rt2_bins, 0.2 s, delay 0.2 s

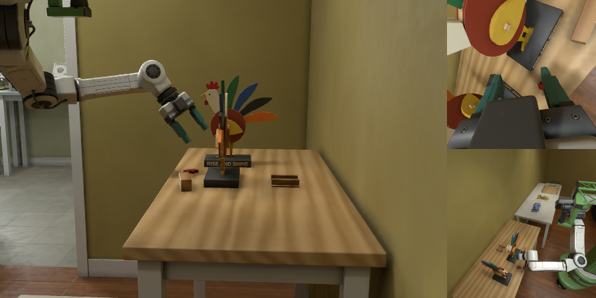R 707 425 938, 61 -6 -79, -66 -58 -47, 64. Base. Camera 886 -1056 1175, -6 98 -19, 100 6 0

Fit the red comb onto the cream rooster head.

0 124 136 116 134 155 119 81 128 128 128
